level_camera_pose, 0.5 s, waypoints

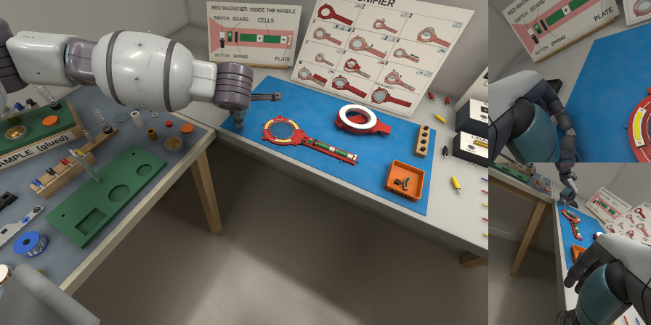R 519 432 106, -17 98 10, -62 -18 76, 38, tips 21 29 153, 30 87 155, 6 87 154. L -22 496 539, -1 100 8, 15 8 -99, 2, tips 24 -40 133, 27 -70 135, 9 -54 87. Base. Camera 500, 0 80 60, 100 0 0
R630608276483598510438482576038t500500500i500500500m500500500 L494624385499600508515508401002t500500500i500500500m500500500 B500500500

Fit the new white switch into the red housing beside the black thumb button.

Rt500501500 L494622385499600507516508402000t501493498i501506498m500500493
